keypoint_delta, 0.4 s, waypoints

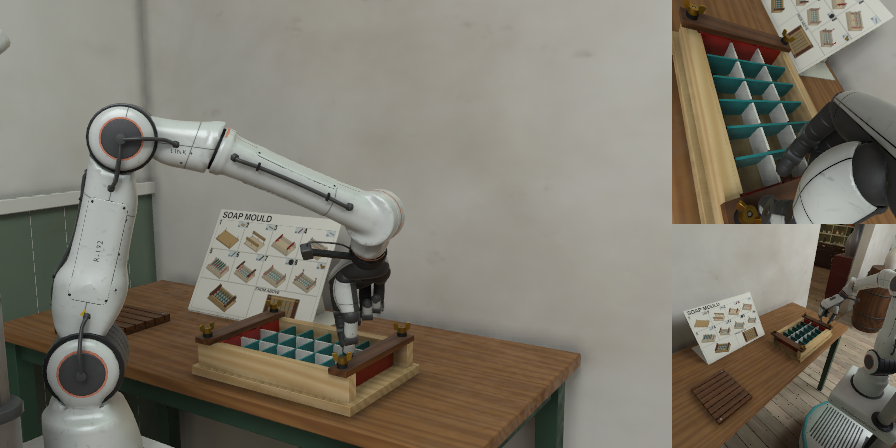R 15 441 1317, 0 100 0, -19 0 98, 13, tips 26 44 176, 22 94 178, 8 62 105, -14 57 94, -31 56 85. Base. Camera 558, 0 16 99, 100 2 0

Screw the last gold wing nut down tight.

R475501469508500498492500505t494494501i499500500m500500500r500500500l500500500 B500500500
